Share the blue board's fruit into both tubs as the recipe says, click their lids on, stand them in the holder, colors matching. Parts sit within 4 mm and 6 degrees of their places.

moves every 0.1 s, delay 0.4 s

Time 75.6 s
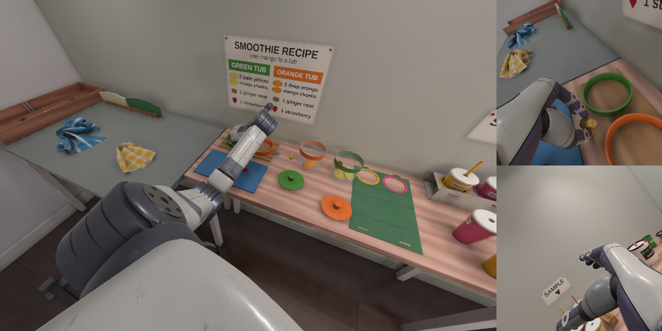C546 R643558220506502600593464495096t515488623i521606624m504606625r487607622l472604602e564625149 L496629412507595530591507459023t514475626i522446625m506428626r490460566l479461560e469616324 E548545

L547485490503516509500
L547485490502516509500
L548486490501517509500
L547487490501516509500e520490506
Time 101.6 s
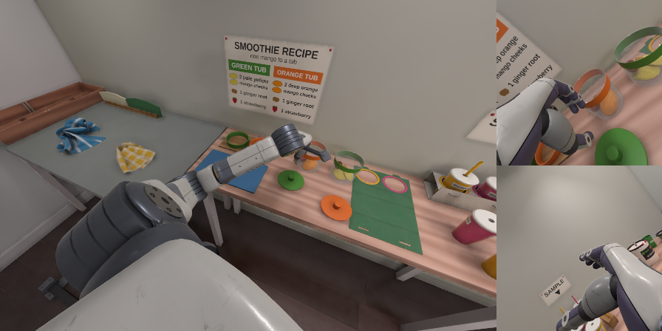C546 R643558220506502600593464495096t515488623i521606624m504606625r487607622l472604602e564625149 L550616377510597523447525419039t515480624i523426626m507427625r490460566l479461559e456609330 E548545

hold
L500501500
hold
hold
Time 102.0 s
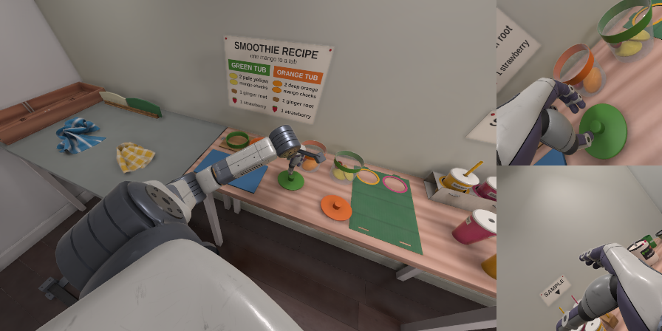C546 R643558220506502600593464495096t515488623i521606624m504606625r487607622l472604602e564625149 L545628372501600502445503416039t515480624i523426626m507427625r490460566l479461559e456610329 E548545

L500506500m500499500
L500513500
L500519500
L500521501
L500519501e495502497
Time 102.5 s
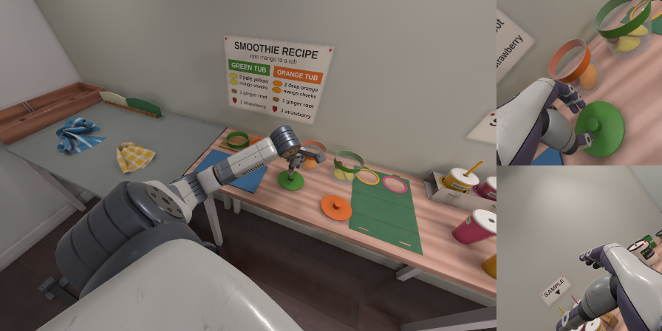C546 R643558220506502600593464495096t515488623i521606624m504606625r487607622l472604602e564625149 L545629372500600500445500416039t515480624i523426626m507427625r490460566l479461559e457610329 E548545

L500513500
L500506500
hold
hold
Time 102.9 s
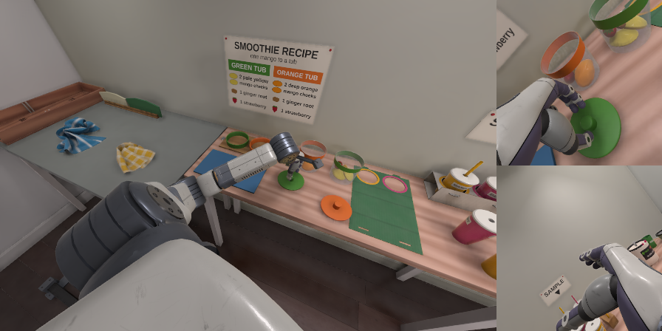C546 R643558220506502600593464495096t515488623i521606624m504606625r487607622l472604602e564625149 L545636372500600500445500416039t515480624i523426626m507426625r490460566l479461559e455612327 E548545

hold
Lt500495500i500506500m500505500
hold
Lt500495500i500506500m500505500
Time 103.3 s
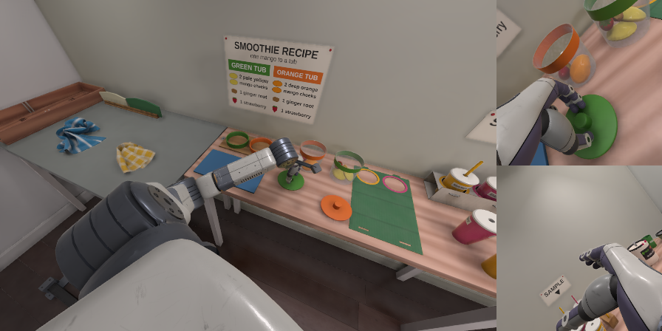C546 R643558220506502600593464495096t515488623i521606624m504606625r487607622l472604602e564625149 L545640372500600500445500416039t515480624i523426626m507426625r490460566l479461559e455612327 E548545

Lt500496500i500506500m500505500
Lt500496500i500506500m500505500
Lt500496500i500506500m500505500
Lt500495500i500506500m500505500
Lt499500500i500501500m500505500
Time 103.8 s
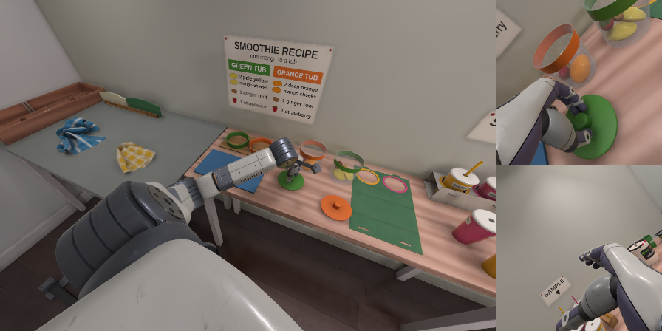C546 R643558220506502600593464495096t515488623i521606624m504606625r487607622l472604602e564625149 L545640372500600500445500416028t515475624i523432626m507431625r490460566l479461559e455612327 E548545

Lt500498499i500503499m500501499
Lt501490497i499506498m499503498r500499499l500500499
Lt502481495i499509497m499506497r500500497l500500498
Lt502483495l500500497
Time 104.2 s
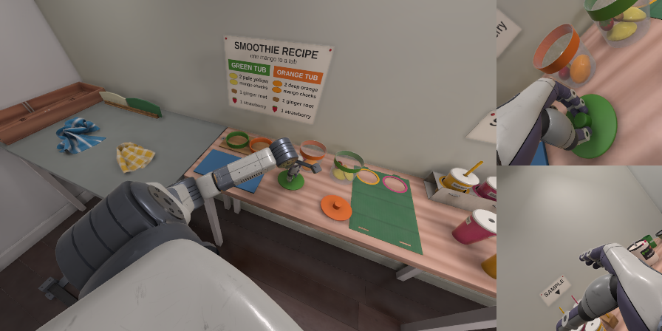C546 R643558220506502600593464495096t515488623i521606624m504606625r487607622l472604602e564625149 L545640372500600500445500416020t515472625i524438626m507437626r490460566l479461559e455612327 E548545

Lm500507497r500500497
Lt502484495i498509497r500500497l501499497
hold
Lt502483495i498510497r499500497l501499498
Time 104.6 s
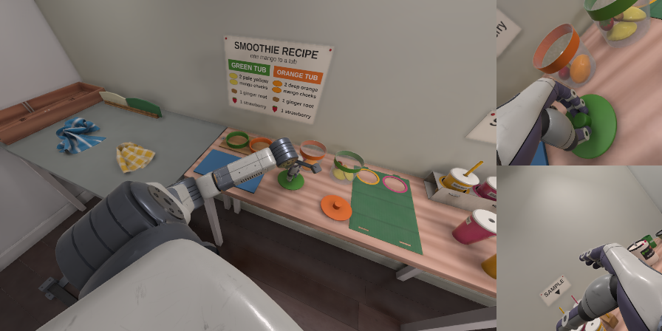C546 R643558220506502600593464495096t515488623i521606624m504606625r487607622l472604602e564625149 L545640372500600500445500416017t515471624i524439626m506438625r491460564l479461558e455612327 E548545

Lm500508497r499500497l500500498
Ll500500498
L500496500t502482495r500499498l500500498
L500489500m499508497l500499498
L501478499t502481494i498511496
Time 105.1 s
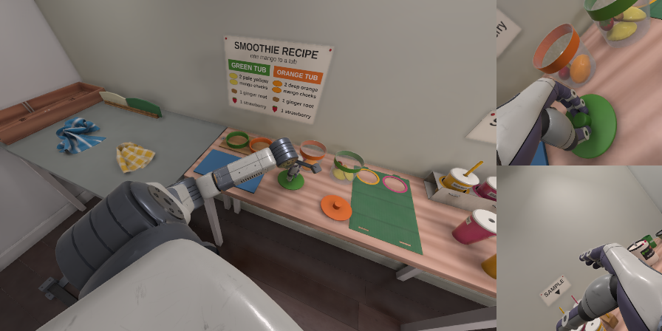C546 R643558220506502600593464495096t515488623i521606624m504606625r487607622l472604602e564625149 L545640372500600500445500416017t515471624i524439626m506438625r490460560l479460554e455612327 E548545

L503469498r500499499l500499499
L508461495t503480494m500509497r500499499
L514455492t503479493m500509496r500499499
L525457489i497512496r499498499
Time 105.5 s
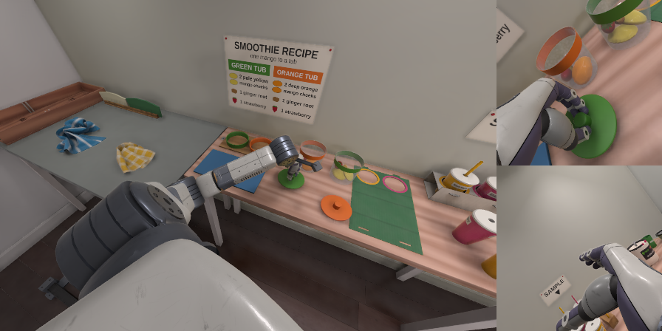C546 R643558220506502600593464495096t515488623i521606624m504606625r487607622l472604602e564625149 L545637372500600500445500416017t515471624i524439626m506438625r490459557l479459552e455612327 E548545

L536463487
L544473488
L551482492
L554491498
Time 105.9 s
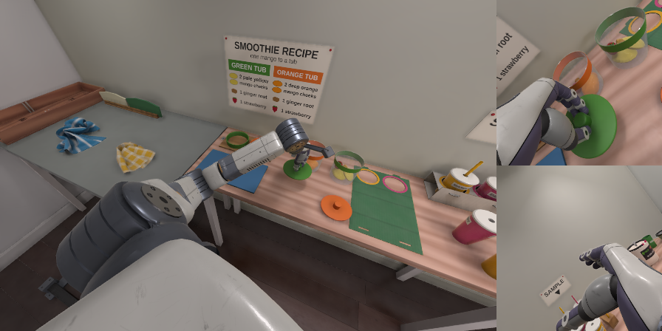C546 R643558220506502600593464495096t515488623i521606624m504606625r487607622l472604602e564625149 L550620369500600500446501416017t515470624i524440626m507438625r490458556l478459551e461608332 E548545

L555496505
L552499512
L546501517
L538502520
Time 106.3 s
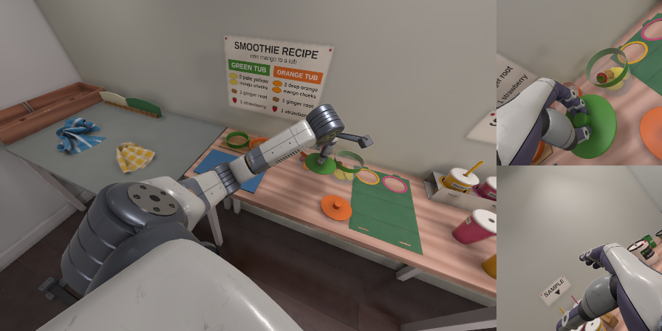C546 R643558220506502600593464495096t515488623i521606624m504606625r487607622l472604602e564625149 L569610365500600500445500416017t515471624i523439626m507438625r490457556l478459551e481604334 E548545

L530502520
L522502518
L515503514
L509503509
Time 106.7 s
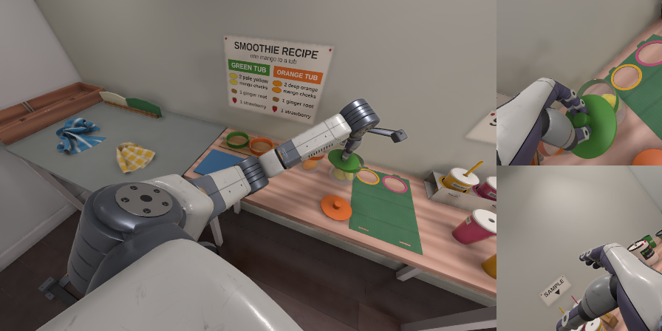C546 R643558220506502600593464495096t515488623i521606624m504606625r487607622l472604602e563625149 L589609370499600500445499416017t515470624i523439626m507438625r490457556l478459551e501597333 E548545

L503501504
hold
hold
hold
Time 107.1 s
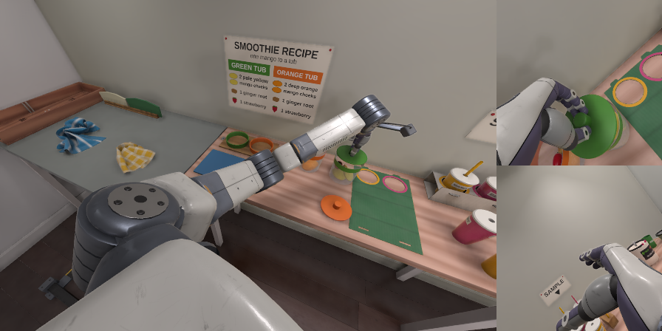C546 R643558220506502600593464495096t515488623i521606624m504606625r487607622l472604602e564625149 L598610377499600500445500416017t515470624i523439626m507438625r490457556l478459551e510590332 E548545

L500505500500501499500
L500509500499501498500
L500510500499500499500
L500509500
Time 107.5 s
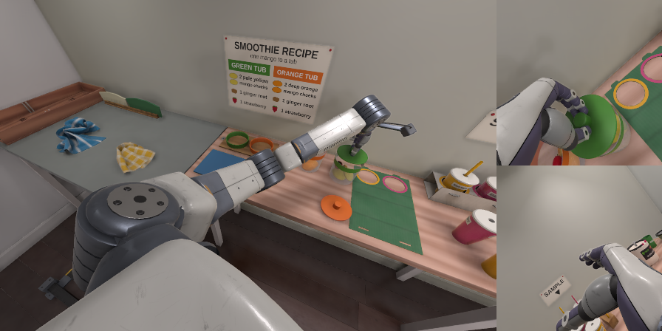C546 R643558220506502600593464495096t515488623i521606624m504606625r487607622l472604602e564625149 L599610377500600500445500416017t515470624i523439626m507438625r490457556l478459551e511590332 E548545

L500508500
L500506500
L500505500
L500506500
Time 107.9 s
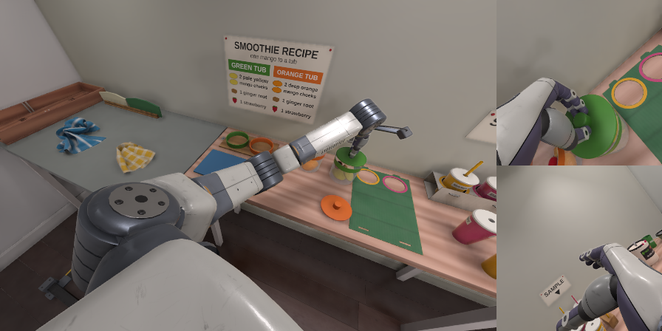C546 R643558220506502600593464495096t515488623i521606624m504606625r487607622l472604602e564625149 L599614377501600499445500417017t515470624i523439626m507438625r490457556l478459551e510591331 E548545

L500506500
L500507500
L500507500
hold
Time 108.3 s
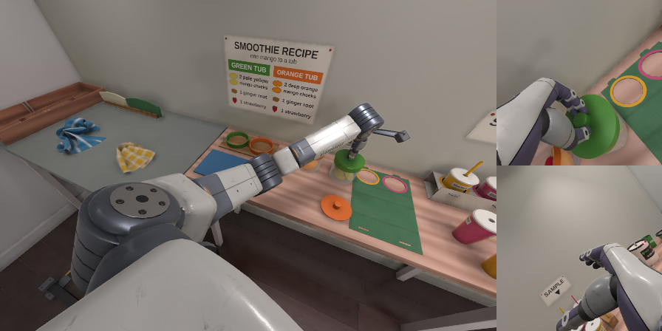C546 R643558220506502600593464495096t515488623i521606624m504606625r487607622l472604602e564625149 L599616378501600499445500417017t515471624i523439626m507438625r490457556l478459551e510593331 E548545

hold
L499512500
L499517500
L499521500
L500526500
L500528500
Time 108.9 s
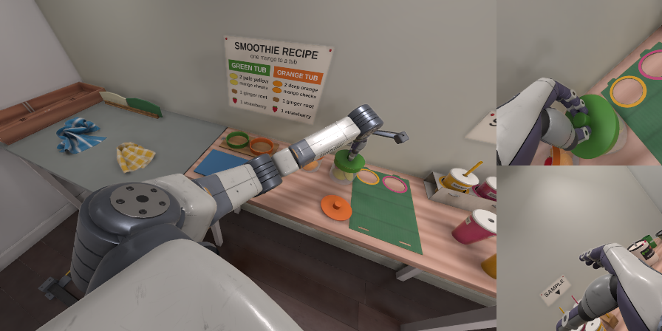C546 R643558221506502600593464495096t515488623i521606624m504606625r487607622l472604602e564625150 L599617378502600500445501417017t515470624i523440626m507438625r490457556l478459551e510593331 E548545

L499530501
hold
L499528501e495506499
L499521501
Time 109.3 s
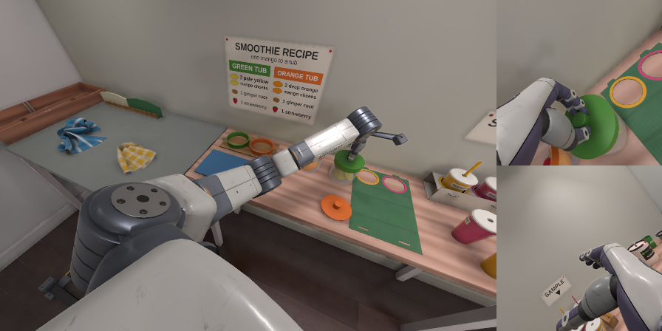C546 R643558221506502600593464495096t515488623i521606624m504606625r487607622l472604602e564625151 L600618379503600501445503417016t515471624i523440625m506438624r490457556l478459551e510594331 E548545

L500512501
L500505501
L500498500
L499493500
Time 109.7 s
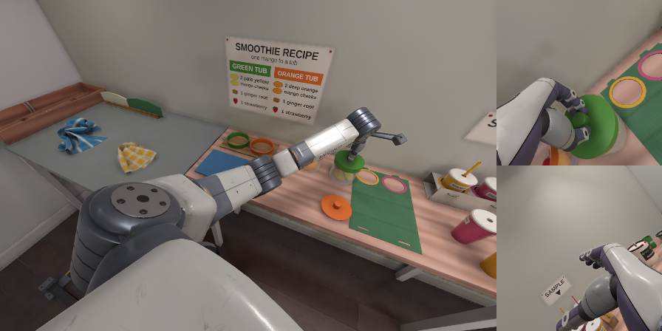C546 R643558221506502600593464495096t515488623i521606624m504606625r487607622l472604602e564625151 L600618379504600501445503417016t515470624i523440626m506438624r490457556l478459551e510594332 E548545

L500487500
L500481500
L500480499
L500483499
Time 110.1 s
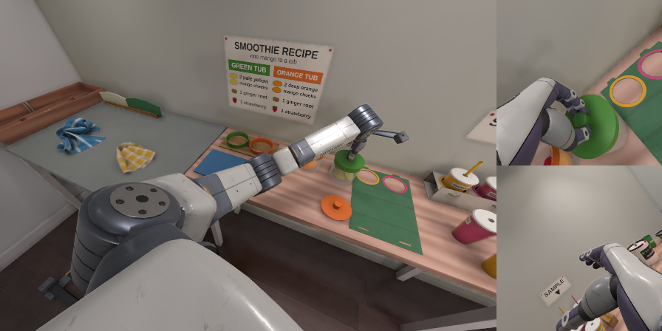C546 R643558220506502600593464495096t515488623i521606624m504606625r487607622l472604602e564625149 L599617378501600499445500416017t515471624i523440626m507438624r490457556l478459551e509593331 E548545

L500486500
L500491500
hold
hold
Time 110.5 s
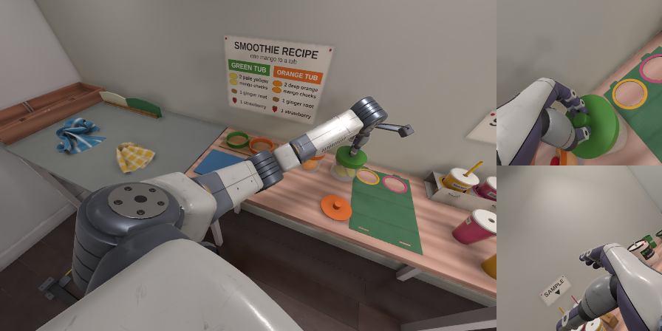C546 R643558220506502600593464495096t515488623i521606624m504606625r487607622l472604602e564625149 L599611377501600499445500417017t515470624i523439626m507438625r490457556l478459551e510590332 E548545

L500500500
hold
hold
hold
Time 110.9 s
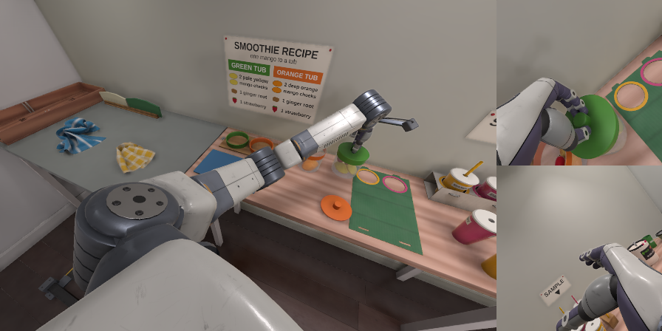C546 R643558220506502600593464495096t515488623i521606624m504606625r487607622l472604602e564625149 L599607377501600499445500417017t515470624i523439626m507438625r490457556l478459551e511589332 E548545

L500500500
hold
hold
hold
L499491500t502479494m499510496
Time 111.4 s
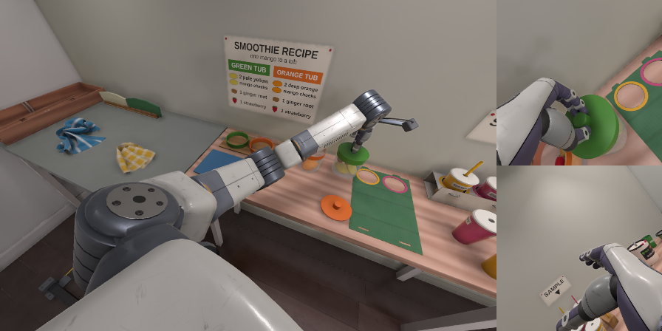C546 R643558220506502600593464495096t515488623i521606624m504606625r487607622l472604602e563625149 L599607378501600499445500417017t515470624i523439626m507438625r490457556l478459551e511589332 E548545

L498482500
L494473502
L489467505
L481464509
L474465513
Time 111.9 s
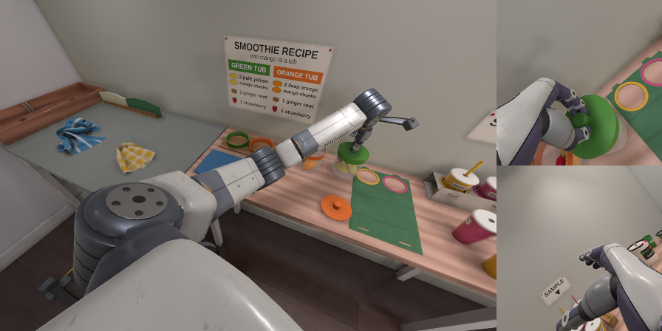C546 R643558220506502600593464495096t515488623i521606624m504606625r487607622l472604602e563625149 L599605378501600499445500417017t515471624i523439626m506438625r490457556l478459551e511588332 E548545

L466469517
L463475519
L460481520e473495516
L458486520
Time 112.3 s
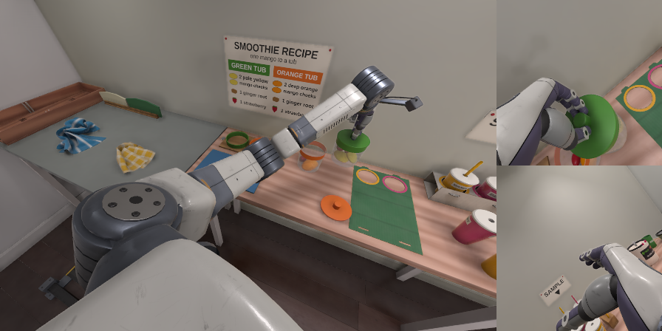C546 R643558220506502600593464495096t515488623i521606624m504606625r487607622l472604602e563625149 L593592380501600500445500417017t515470624i523439626m506438625r490457556l478459551e510584336 E548545

L457490522
L457494522
L457497522
L456499522
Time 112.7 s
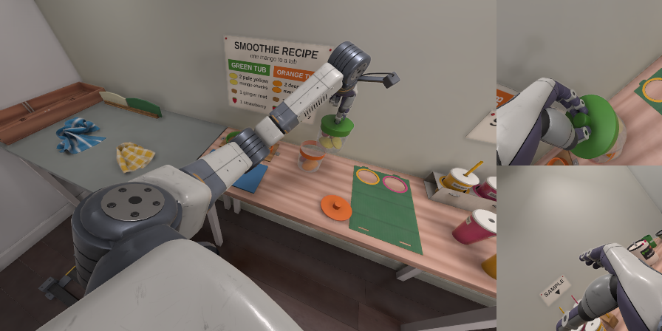C546 R643558220506502600593464495096t515488623i521606624m504606625r487607622l472604602e564625149 L579583387501600499445500417017t515470624i523439626m506438625r490457556l478459551e501581342 E548545

L457501522
L457503522
L457505522
L457507522
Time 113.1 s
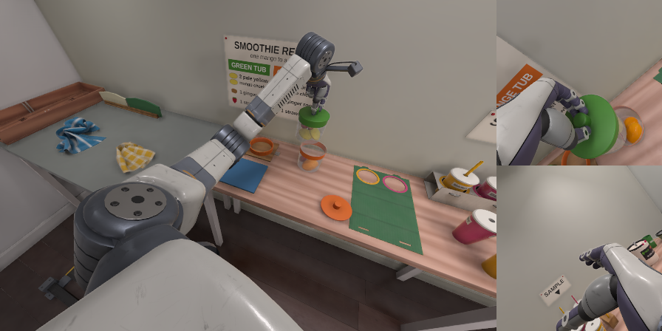C546 R643558220506502600593464495096t515488623i521606624m504606625r487607622l472604602e564625149 L558580398501600499445500417017t515470624i523439626m506438625r490457556l478459551e488581346 E548545

L457508522
L458510521
L458511522
L459513521
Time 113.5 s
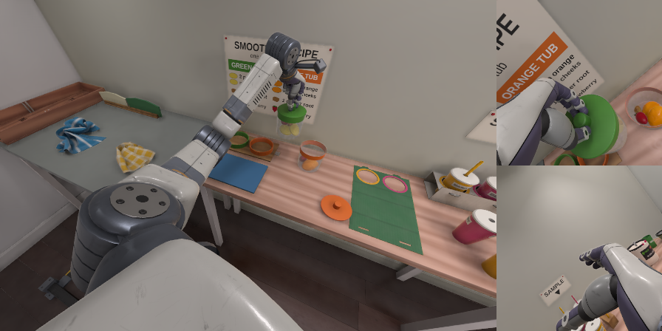C546 R643558220506502600593464495096t515488623i521606624m504606625r487607622l472604602e564625149 L540582407501600499445500417017t515470624i523439626m506438625r490457556l478459551e474583348 E548545

L459514522
L460515521
L460517521
L461519520
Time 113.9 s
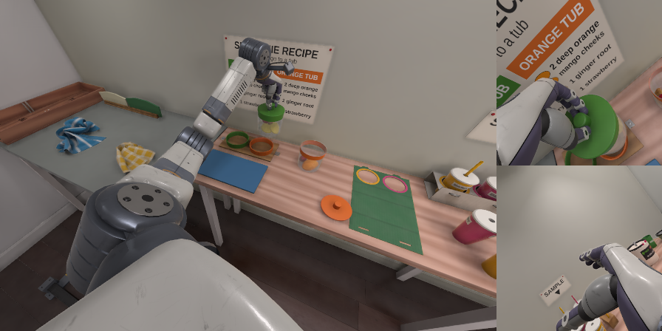C546 R643558220506502600593464495096t515488623i521606624m504606625r487607622l472604602e564625149 L522586416501600499445500417017t515470624i523439626m506438625r490457556l478459551e462584348 E548545

L462521520
L464523519
L469525516
L475526513
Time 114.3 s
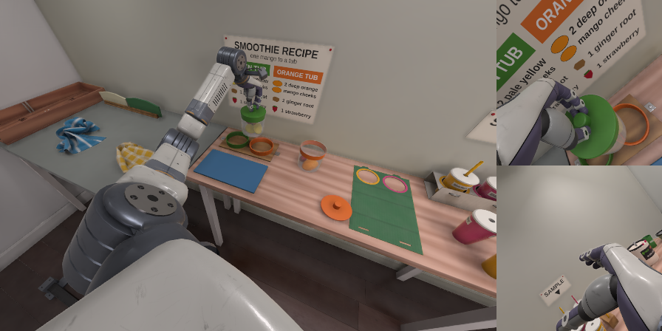C546 R643558220506502600593464495096t515488623i521606624m504606625r487607622l472604602e564625149 L505594425501600499445500417017t515470624i523439626m506438625r490457556l478459551e452584346 E548545

L487526507
L496524503
L500519500
L500514499
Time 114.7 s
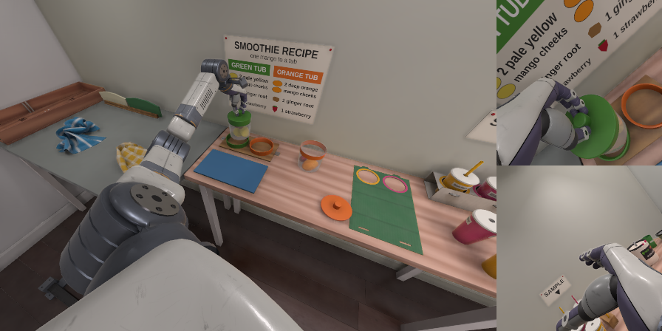C546 R643558220506502600593464495096t515488623i521606624m504606625r487607622l472604602e564625149 L492603432501600499445500417017t515470624i523439626m506438625r490457556l478459551e446584344 E548545

hold
L500502500
L500501500
hold
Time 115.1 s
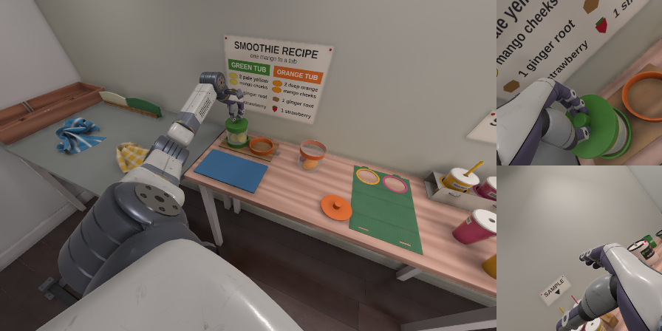C546 R643558220506502600593464495096t515488623i521606624m504606625r487607622l472604602e564625149 L488614434501600499445500417017t514470624i523439626m506438625r490457556l478459551e445587343 E548545

Lt502484495i499508497m500508497
Lt500494499i500503499m500503499
L500500500t500501500i500499500m500499500
Lt500503500i499497500m500497500
L500499500t500505500i499495500m500495500
Lt500511500i500486500m500488500r500502504l500500503
L500497500t501508500i500489500m500491500r500501503l500501503
L500492500t501504500r500502507l501502506
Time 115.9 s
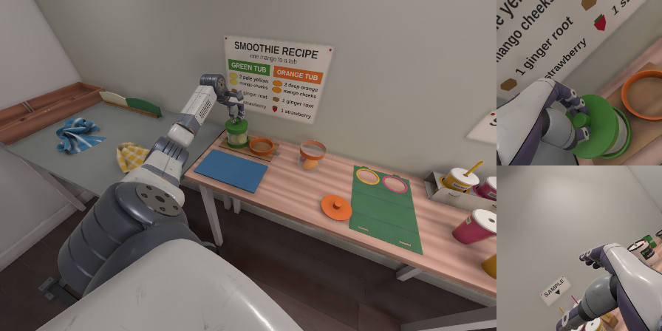C546 R643558220506502600593464495096t515488623i521606624m504606625r487607622l472604602e564625149 L488615434501600499445500417019t514472625i524439626m506437625r490457556l478459551e445588342 E548545

L500488500501500500500i500499499r500500504l500501504
L501486499503500498500t500499500r500500504l500500503
L503487495507500496500r500500502l500500502
L511492486511500494500r500500502
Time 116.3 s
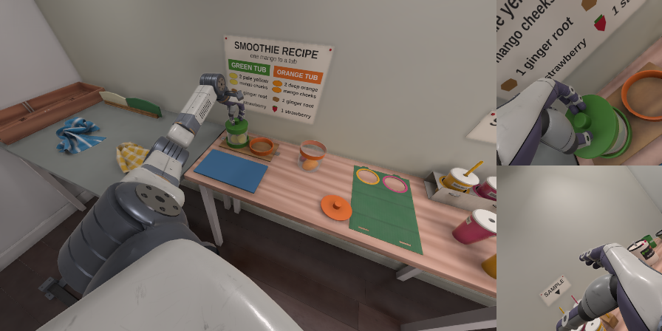C546 R643558220506502600593464495096t515488623i521606624m504606625r487607622l472604602e564625149 L488614434501600499445500417035t514479625i523429626m506429625r490458558l478459552e445588342 E548545

L520497475514500492500
L529502466513500492500r500500501l501500501
L534506461511500493500r500501501
L538509458509500495500
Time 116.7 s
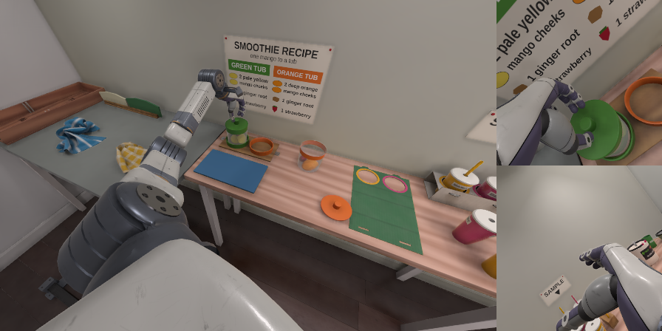C546 R643558220506502600593464495096t515488623i521606624m504606625r487607622l472604602e564625149 L489609434504600504445506417040t515481625i523426625m506426625r490459564l478460558e442588341 E548545

L539510458507500496500
L538510459505500497500
L538510460503501498500
L538510460502501499500
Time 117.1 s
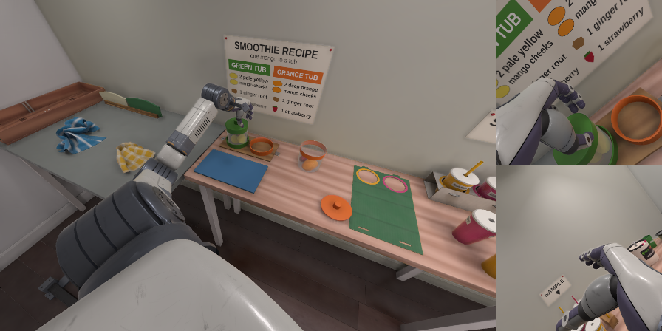C546 R643558220506502600593464495096t515488623i521606624m504606625r487607622l472604602e564625149 L501609422514596523447527420040t515480625i523426625m506426625r490459565l479460559e436601330 E548545

L539510459502500499500
L538509460
L539509460
L540509460
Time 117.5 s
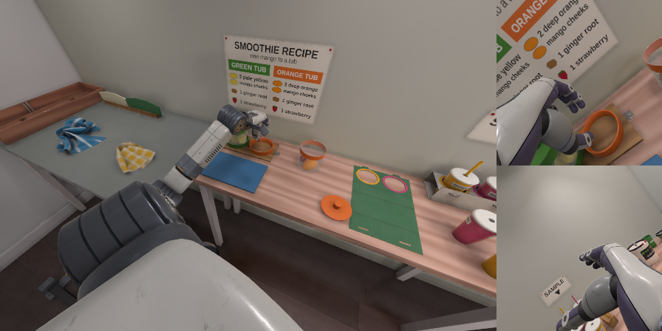C546 R643558220506502600593464495096t515488623i521606624m504606625r487607622l472604602e564625149 L517613405519593531448536422040t515480625i523426625m506426625r490460566l479460559e439612321 E548545

L539508461499500501500
L539508461
L538507461498501501500
L538507460496501502500
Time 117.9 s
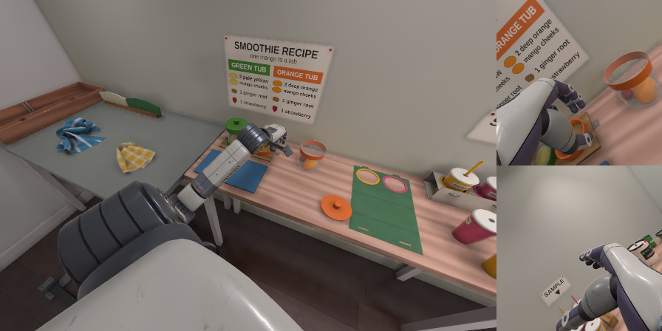C546 R643558220506502600593464495096t515488623i521606624m504606625r487607622l472604602e564625149 L533617387519592533449538423040t515480625i523426625m506426625r490460566l479460559e449621314 E548545

L539507461496500503500
L540508461495500503500
L540508461493500504500e538500492
L537508464492500505500e533493504
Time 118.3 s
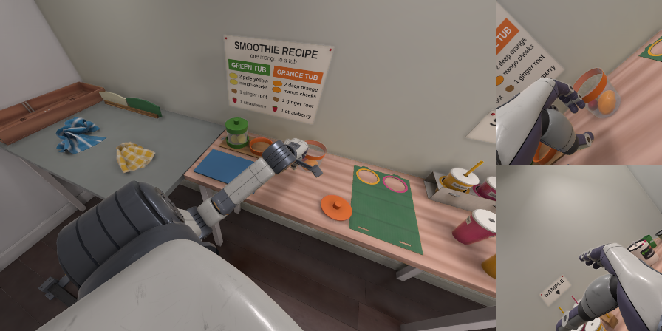C546 R643558220506502600593464495096t515488623i521606624m504606625r487607622l472604602e564625149 L550620370518593531448536422040t515480625i523426625m506426625r490460566l479460559e462626308 E548545

L534507468491500505500e529489512
L529508473489500506500e526486517
L523509479488500506500e523484519
L515510487488500507500e517485518
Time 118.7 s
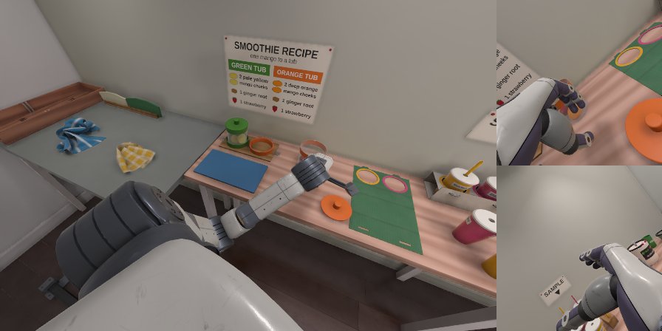C546 R643558221506502600593464495096t515488623i521606624m504606625r487607622l472604602e564625149 L566623353514596524447528420040t515480625i523426625m506426625r490460566l479460559e478628304 E548545

L509509494490500506500e511488515
L504505498494500503500e505493509
L501502499497501501500
L500500500
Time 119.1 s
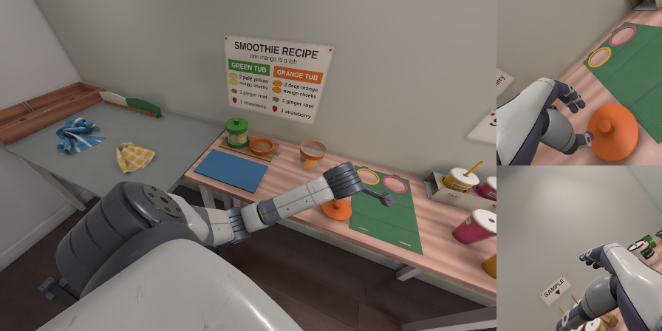C546 R643558220506502600593464495096t515488623i521606624m504606625r487607622l472604602e564625149 L578627341506599510445511417040t515480625i523426625m506426625r490460566l479460559e490622310 E548545

L500500501500500500500
L500501501
L500506500
L500513500
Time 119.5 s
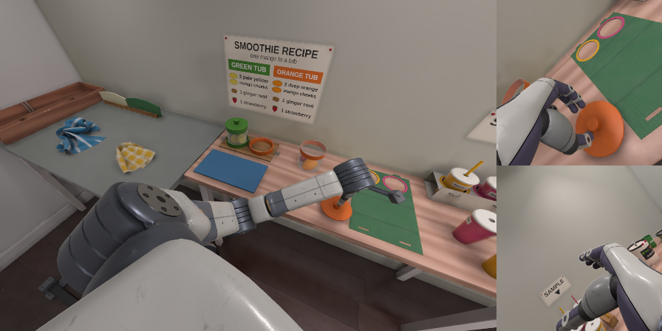C546 R643558220506502600593464495096t515488623i521606624m504606625r487607622l472604602e564625149 L581629339500600500445500417040t515480625i523426625m506426625r490460566l479460559e493619314 E548545

L499518501
L500520501
L500519500
L500513500
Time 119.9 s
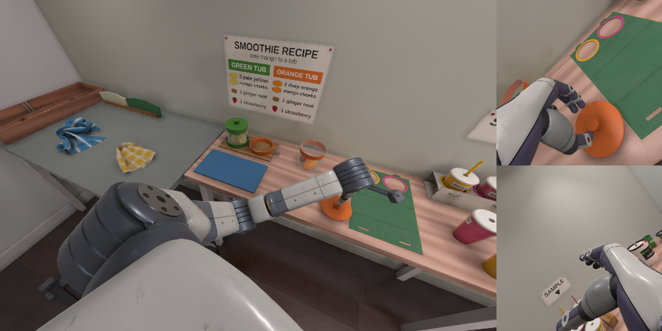C546 R643558220506502600593464495096t515488623i521606624m504606625r487607622l472604602e564625149 L581630339500600500445500417040t515480625i523426625m506426625r490460566l479460559e493619314 E548545

L500506500
hold
L500501500
hold
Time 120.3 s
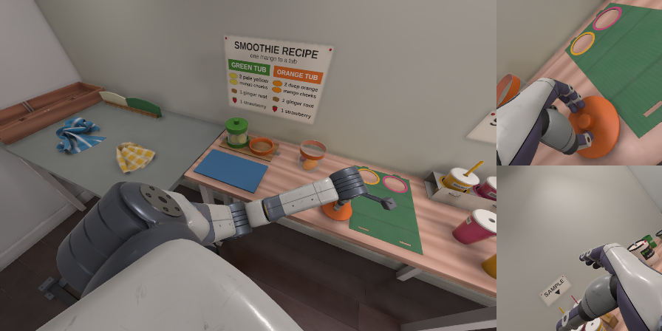C546 R643558220506502600593464495096t515488623i521606624m504606625r487607622l472604602e564625149 L581638339500600500445500417040t515480625i523426625m506426625r490460566l479460559e490621312 E548545

Lt500494499i500504500m500505500
Lt500494499
Lt500495500
Lt500497500i500504500m500505500
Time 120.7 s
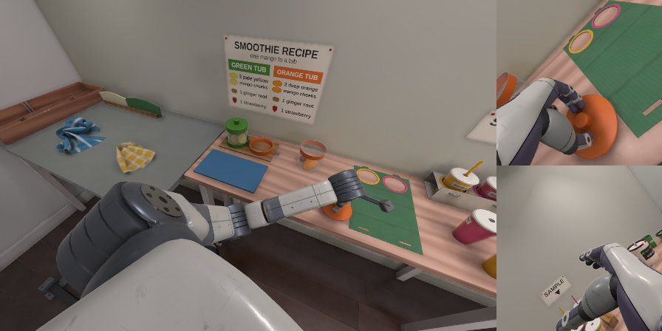C546 R643558220506502600593464495096t515488623i521606624m504606625r487607622l472604602e564625149 L581640339500600500445500417040t515480625i523426625m506426625r490460566l479460559e490622311 E548545

Lt500498500
Lt500497500i501503500m500504500
Lt500497500i501503500m500505500
Lt500497500i500503500
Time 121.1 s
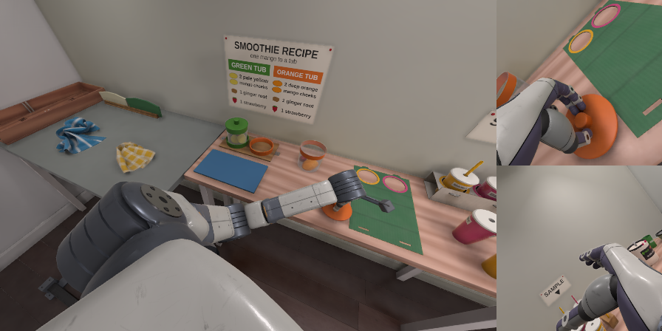C546 R643558220506502600593464495096t515488623i521606624m504606625r487607622l472604602e564625149 L581640339500600500445500417030t515475624i523430625m506430625r490460566l479460559e489622311 E548545

Lt500496500i500504500m500505500
Lt500501500i500504500m500499500
Li500504500
Lt500496499i499500500m500503499
